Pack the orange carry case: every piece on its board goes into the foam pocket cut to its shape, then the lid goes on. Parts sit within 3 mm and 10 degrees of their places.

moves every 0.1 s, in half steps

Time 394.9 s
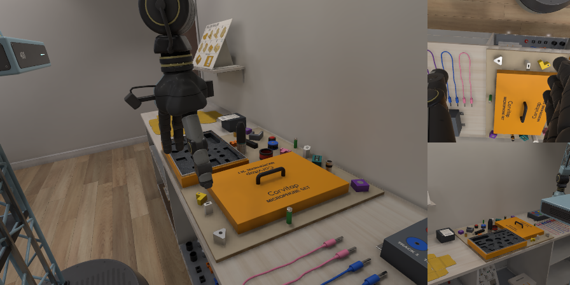C522 R484554363501600500462500593152t500408676i530590678m500590678r470590678e439378370

hold
B505500497
B516500489
B532499479
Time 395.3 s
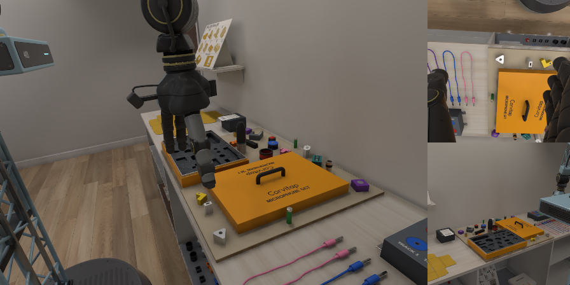C522 R487554362501600500464500593152t500408676i530590678m500590678r470590678e442378370

B545499470
R504502498 B553498466
B554498464
B551498466
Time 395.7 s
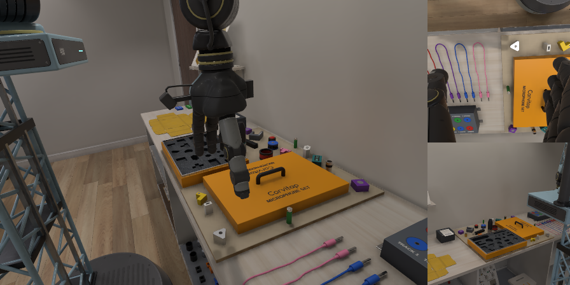C522 R504554354501600500474500597152t500408676i530590678m500590678r470590678e458378367

B543499472
B531499481
R498498504 B515500491
R496498502
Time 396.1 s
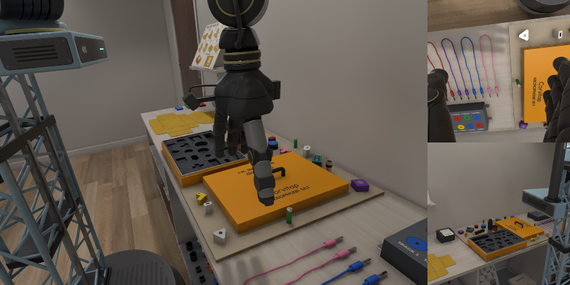C522 R512554350500600500479500598152t500408676i530590678m500590678r470590678e469378364

hold
hold
hold
Ri500501499r500501499
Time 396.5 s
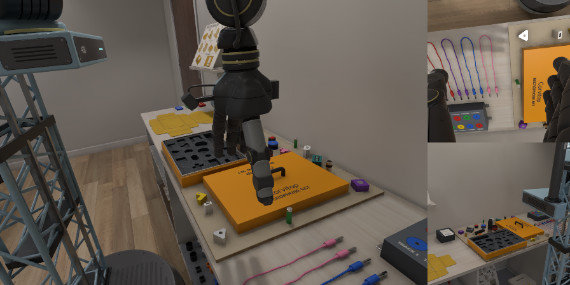C522 R512554350500600500479500598152t500408676i530590678m500590678r470590678e469378365

Ri500509496r500509496
Ri500517491r500517491
Ri500527485r500527485
Ri500521487r500521487
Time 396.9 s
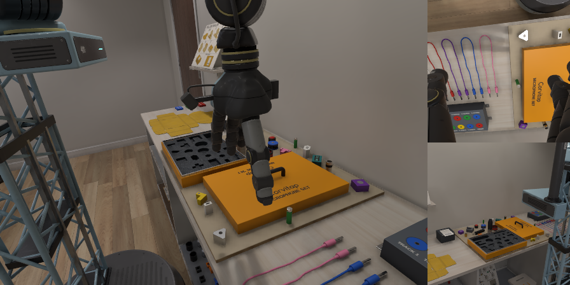C522 R512554350500600500479500598152t500407676i530612667m500590678r470612667e469378364

Ri500516489r500516489
Ri500509492r500509492
hold
hold
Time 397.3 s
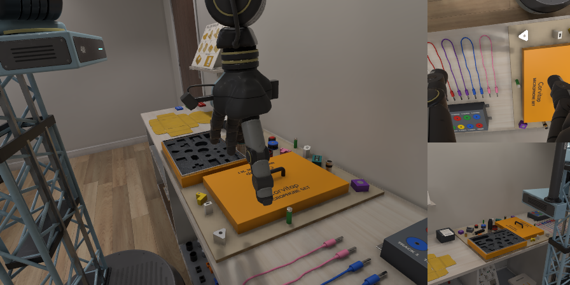C522 R512554350500600500479500598152t500407676i530623658m500590678r470623658e468378364

R512486509500502500500t500503500m500498500
R533476521500510500500t500506500m500494500
R562482539500530504500t500509500m500491500
R587492554500550506500t500510500m500490500
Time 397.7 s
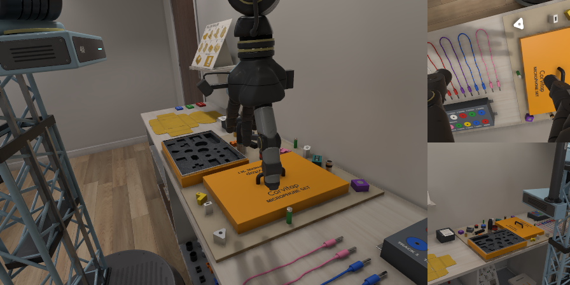C522 R521550356499600500494499600144t500415676i530624657m500582679r470624657e471377370

R597500562500568506500t500510499m500490499
R593500558500582506500t500509499m500490499
R589498556502586506500t500507500m500490500
R589500556504586506500t500506500m500490500
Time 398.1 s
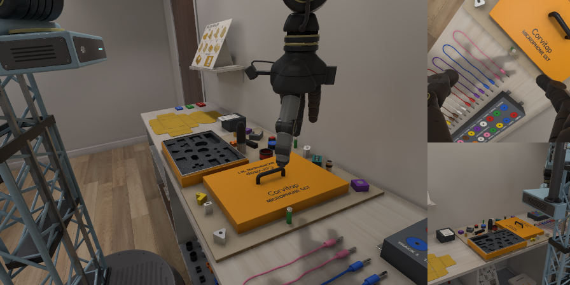C522 R541550369495600504553499585121t500425676i530624657m500570678r470624657e483383385

R589502554506586504500t500506500m500489500
R589502556506586504500t500507500m500488500e541536556
R587500554506588502500t500508500m500488500e537536556
R589500556506588500500t500508500m500488500
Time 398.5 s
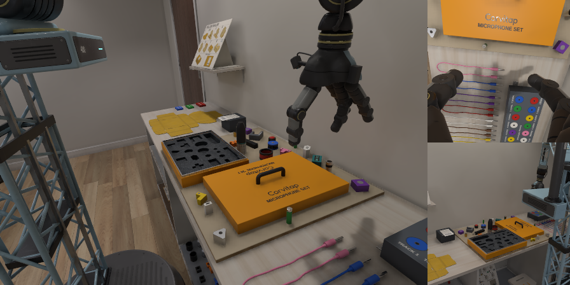C522 R560551381497599511594499534099t500433676i530624657m500555678r470624657e492392398

R585506554508586498500t500509500m500489500
R585508554508586498500t500509500m500489500
R585516554506586496500t500509499m500488500
R585522556506586494500t500509499m500488500
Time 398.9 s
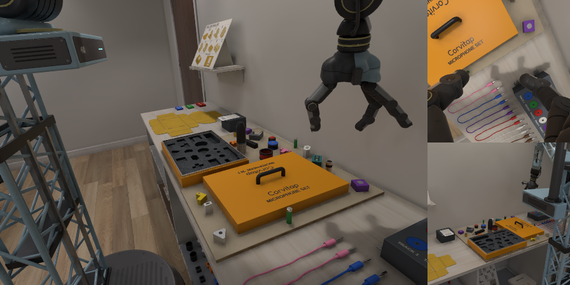C522 R579553394507599515595497470076t500442676i530624657m500542678r470624657e498400409

R580532552506588494500t500509500m500495500
R576540549504586494500t500509500m500495500
R568550547502584492500t500511500m500497500
R562558543502580490500t500512500e522568587
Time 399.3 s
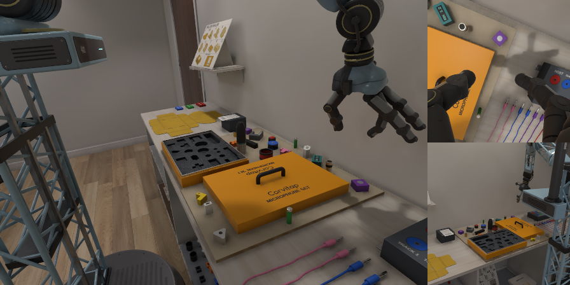C522 R596562405519598510558497418060t500453676i530624657m500536678r470624657e504412424

R554564536500574490500t500512500e518574585
R545568528500570490500t500505499i500499502m500489498r500499502e514578579
R539576524498564492500t500501500i500501500m500499500r500501500e513588569
R535594522498552494500t500502500e516596537
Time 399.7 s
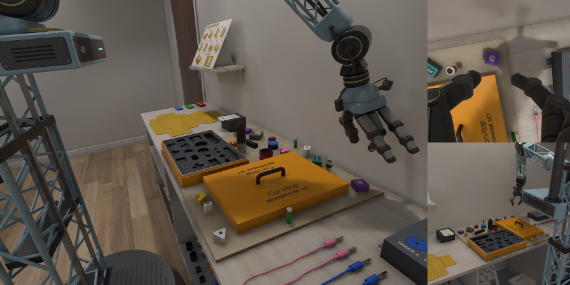C522 R606577412526597499511496401047t500460675i530625656m500531677r470625657e508430441

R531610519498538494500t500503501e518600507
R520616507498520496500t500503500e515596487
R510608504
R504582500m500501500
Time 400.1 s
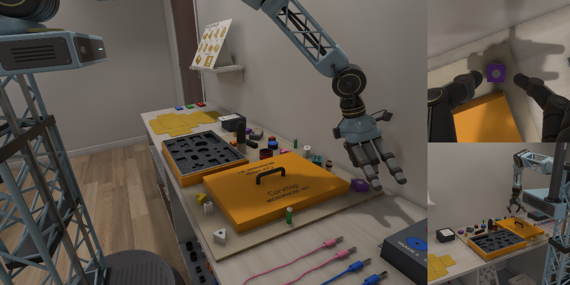C522 R610601414526596494498495400048t500463676i530624658m500534678r470624658e511452441

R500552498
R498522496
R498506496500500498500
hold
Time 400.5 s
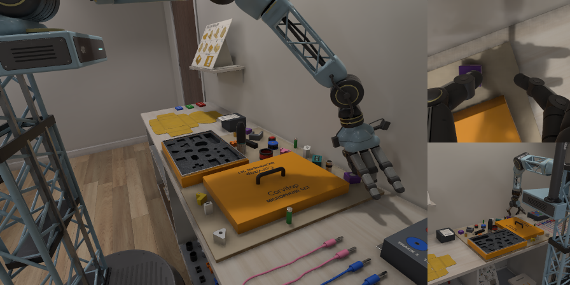C522 R610605414527596494498495400048t500463676i530624658m500534678r470624658e512457440

hold
R498488504500500498500
R499478512500498494500
R499482522500496492500
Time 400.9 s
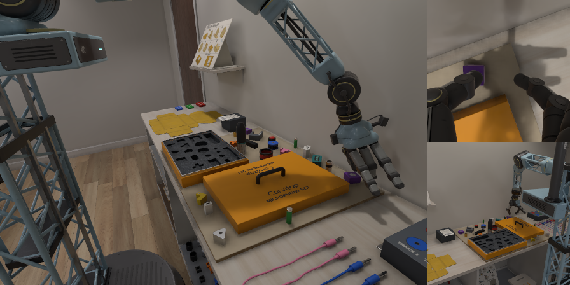C522 R610602416530595494498495400048t500463676i530624658m500534678r470624658e511454441

R497498528500498492500
R497514524500498494500
R499520514500498496500
R500514504
